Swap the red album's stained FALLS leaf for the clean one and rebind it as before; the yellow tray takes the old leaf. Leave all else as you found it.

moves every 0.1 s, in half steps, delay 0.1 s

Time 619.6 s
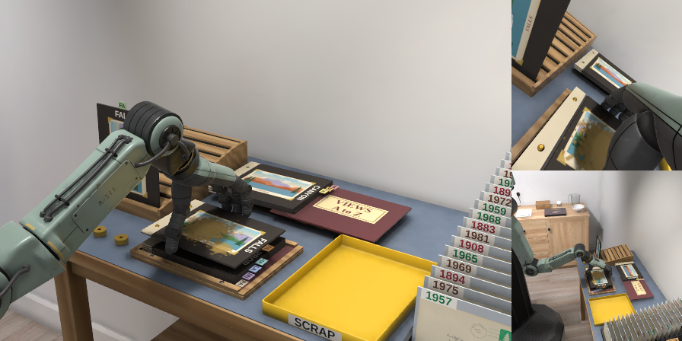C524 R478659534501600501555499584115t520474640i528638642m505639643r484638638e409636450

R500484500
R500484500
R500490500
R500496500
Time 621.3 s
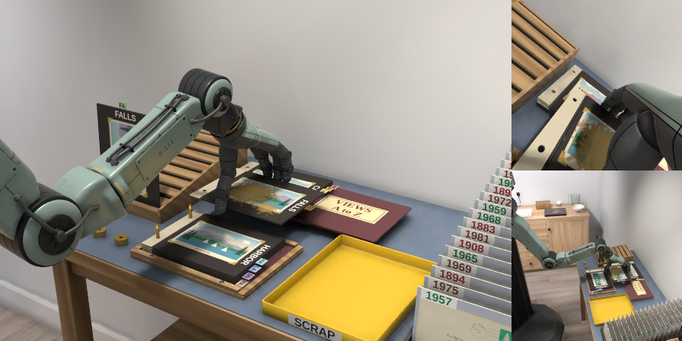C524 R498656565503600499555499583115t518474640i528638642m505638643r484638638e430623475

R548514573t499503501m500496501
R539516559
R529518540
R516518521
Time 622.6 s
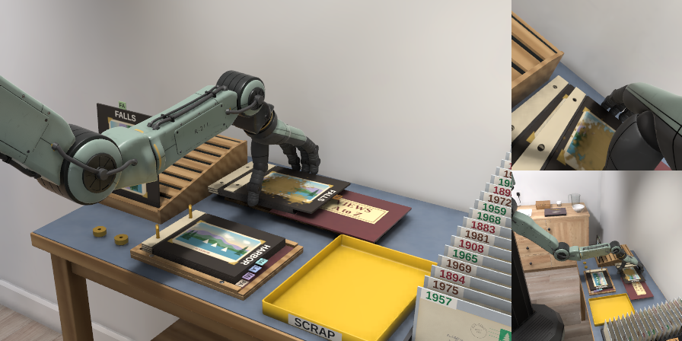C524 R511662584505600500555497583115t520473640i527640641m505640643r484638637e440610489

Rt499498498i500500499r500502499
R500500500t500495498i500503497m500503497r500504497
Rt500491495i500509492m500506494r500508494
Rt501492492i500509491m500509492r500509493
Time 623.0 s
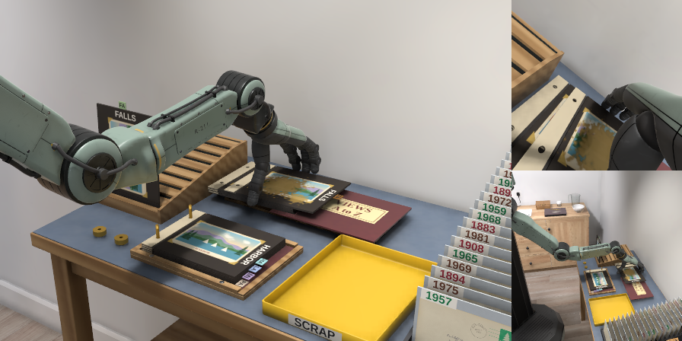C524 R511662584505600500555497583115t518468637i527642639m505642640r484642635e440609490

Rt501496494i500506494m500506494r500507494
Rt501501499r500503497
Rt501501501r500501499
R500494500
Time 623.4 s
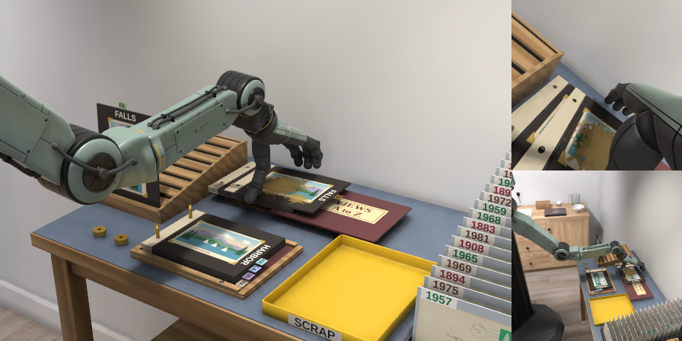C524 R511662584505600500555497583115t519463631i527649632m505649633r484650628e440609490

R497476499
R495460498499500498500
R486452493502496495500
R476454486507490490500
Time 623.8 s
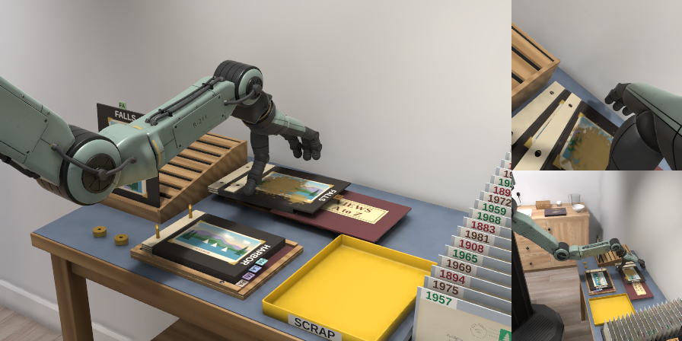C524 R510656583507600500555496584115t520463632i527649632m505649633r484650628e440610489

R467460480511484486500
R459462477516478482500
R456460474517476479500
R453458473515476480500
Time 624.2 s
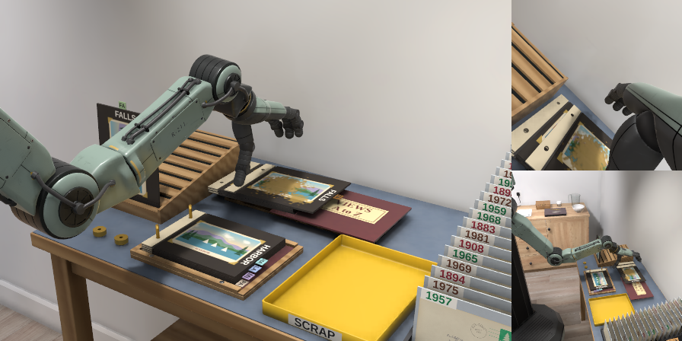C524 R503646579518598512542481589115t520463632i527649632m505649633r484650628e433619481

R452458471515476480500
R452460471517476479500
R453460473517474479500
R453458473517474479500
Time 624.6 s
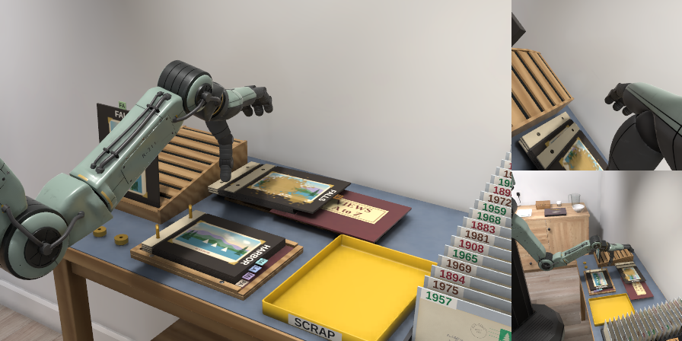C524 R492637574530591528521465591115t520463632i527649632m505649633r484650628e424627470

R453460473516476482500
R455464472516476482500
R456468474517476479500
R454472475517476479500
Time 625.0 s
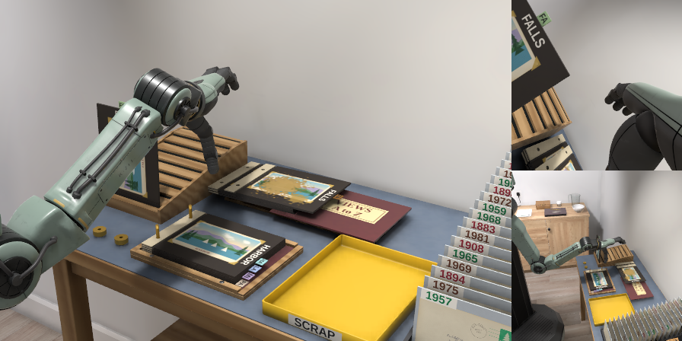C524 R482628569537581546497452588115t520463632i527649632m505649633r484650628e417633460

R455476476517476479500
R452480475515478480500
R443484475514480476500
R436488474515480474500
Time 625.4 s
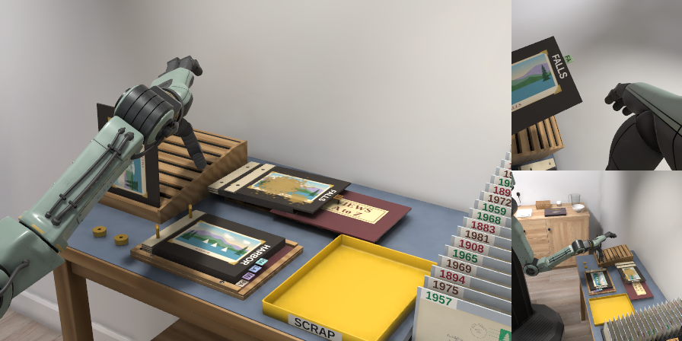C524 R470621563541566563471444578115t520463632i527649632m505649633r484650628e407636448

R431492473515480474500
R432498475515480474500
R436504478514480472500
R440508483514480472500
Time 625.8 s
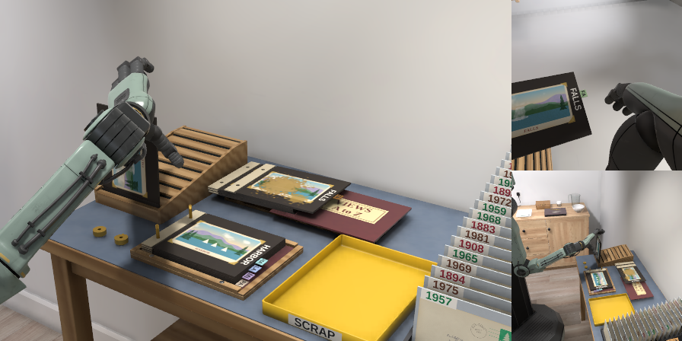C524 R457619559543552574451444567115t520463632i527649632m505649633r484650628e399638440

R445514489515480474500
R454520494512482473500
R461526502509488470500
R466530508506492469500
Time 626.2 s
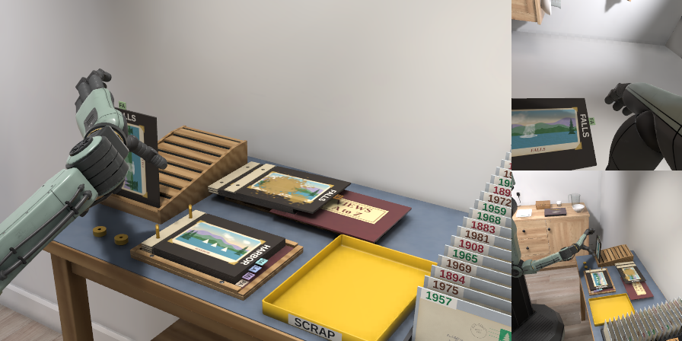C524 R445622557541535584431451554115t520463632i527649632m505649633r484650628e392638432

R471534513502496466500
R475538518500500465500
R481542521498502466500
R485544526498502466500
